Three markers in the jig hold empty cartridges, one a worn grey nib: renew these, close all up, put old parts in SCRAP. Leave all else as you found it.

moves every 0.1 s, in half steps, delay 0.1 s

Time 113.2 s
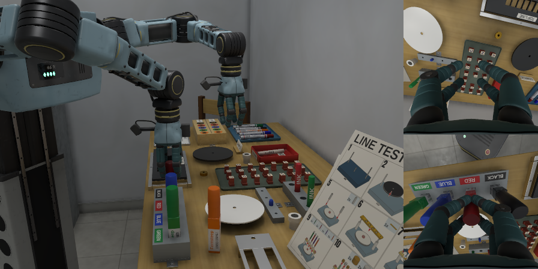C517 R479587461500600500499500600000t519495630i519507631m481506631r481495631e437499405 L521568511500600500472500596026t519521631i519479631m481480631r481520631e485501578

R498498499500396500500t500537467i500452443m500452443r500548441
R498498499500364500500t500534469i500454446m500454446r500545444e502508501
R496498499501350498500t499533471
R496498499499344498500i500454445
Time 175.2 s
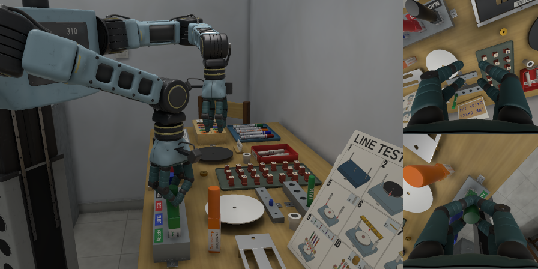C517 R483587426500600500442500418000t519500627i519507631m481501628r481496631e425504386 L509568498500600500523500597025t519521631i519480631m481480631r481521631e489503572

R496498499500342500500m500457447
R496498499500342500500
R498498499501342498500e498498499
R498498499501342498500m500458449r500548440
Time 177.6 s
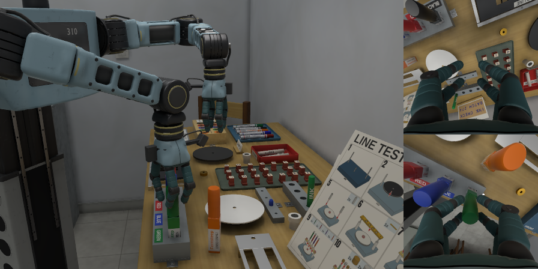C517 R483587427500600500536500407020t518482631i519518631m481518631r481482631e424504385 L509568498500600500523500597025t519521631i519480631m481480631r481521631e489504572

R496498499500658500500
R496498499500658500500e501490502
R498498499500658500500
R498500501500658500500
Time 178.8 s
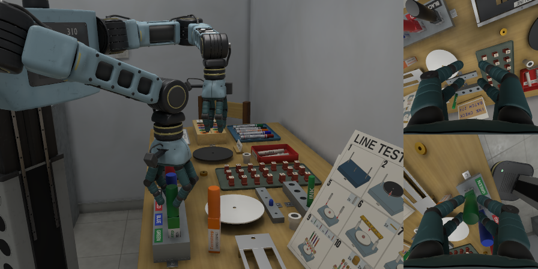C517 R483587426500600500416500554020t518482631i519518631m481518631r481482631e425501386 L509568498500600500523500597025t519521631i519480631m481480631r481521631e489504572

R498498499502658501500
R498498499502658501500t500505500i500495500m500495500r500505500
R496500499500658500500
R496500499500650500500t500505500i500495500m500495500r500506500
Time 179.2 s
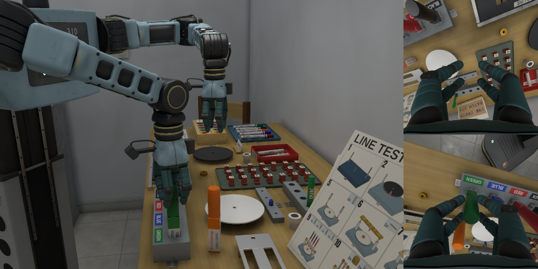C517 R483587426500600500484500599014t518485631i519515631m481516631r481485631e425501386 L509568498500600500523500597025t519521631i519480631m481480631r481521631e489504572

R496500501500610500500t500505500i500495500m500495500r500506500
R498500499500566500500t500505500i500495500m500495500r500506500
R498498499t500505500i500495500m500495500r500506500
Rt500505500i500495500m500495500r500506500
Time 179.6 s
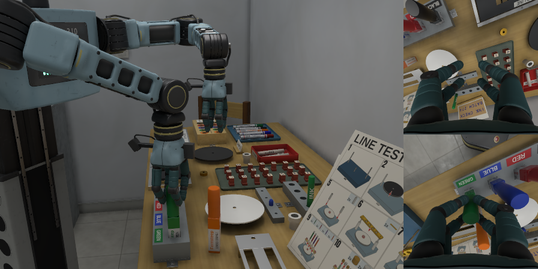C517 R483587426500600500531500595003t518491631i519510631m481510631r481491631e425500387 L509568498500600500523500597025t519521631i519480631m481480631r481521631e489504572

Rt500505500i500495500m500495500
Rt500501499i500498499m500498499r500502499
R496500501500492500500t500516490i500475485m500476485r500525484
R496500501500454500500t500529478i500458463m500458463r500542462
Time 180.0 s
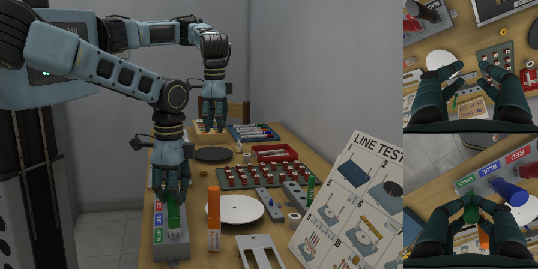C517 R483587426500600500532500595000t519494630i519507631m481507631r481495631e425500387 L509568498500600500523500597025t519521631i519480631m481480631r481521631e489504572

R496500501500408500500t500537467i500452443m500452443r500548441e500502500
R496498499500370500500t500535469i500453444m500454445r500546443
R498498499500352500500i500454445m500456448r500544446
R498498499500346500500t499533471
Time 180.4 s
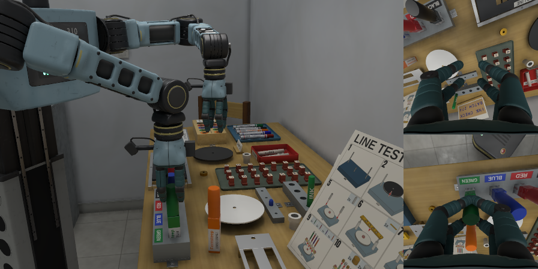C517 R483587427500600500477500597000t519497628i519506630m481504629r481498629e425501386 L509568498500600500523500597025t519521631i519480631m481480631r481521631e489503572

R498498499500344500500
R498498499501342498500r500545445
R496498499501342498500
R496500499501342498500e500502500
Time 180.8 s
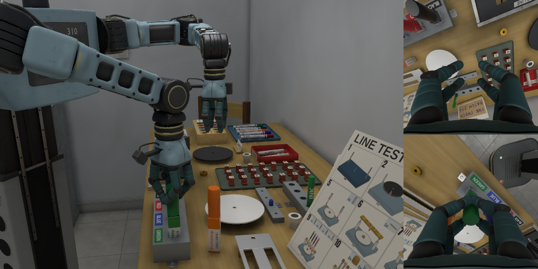C517 R483587427500600501413500549000t519497628i519506630m481503629r481498629e425502386 L509568498500600500523500597025t519521631i519480631m481480631r481521631e489503572

R496500499498342499500
R498500499498342499500
R498498499498342499500
R498498499500342500500
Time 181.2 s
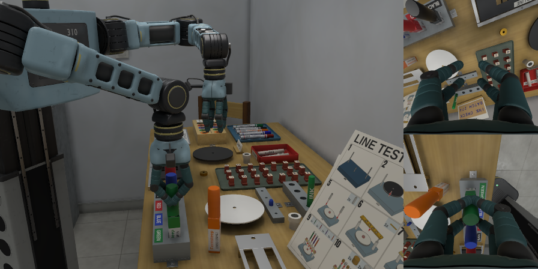C517 R483587427500600500405500468000t519497628i519506630m481503628r481497630e425503386 L509568498500600500523500597025t519521631i519480631m481480631r481521631e489504572

R496498499501342498500
R496498499501342498500r500545444
R496498499501342498500
R498498499500342500500m500458450
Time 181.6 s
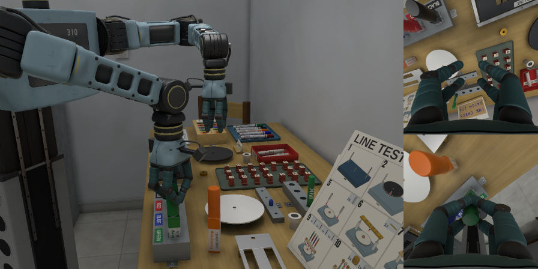C517 R483587426500600500460500408000t519497628i519506630m481501627r481496630e424504385 L509568498500600500523500597025t519521631i519480631m481480631r481521631e489504572

R498498499500342500500r500546443e503502503
R498500499500342500500t499530474m500459452
R498500499501342498500
R498500499501342498500r500547442
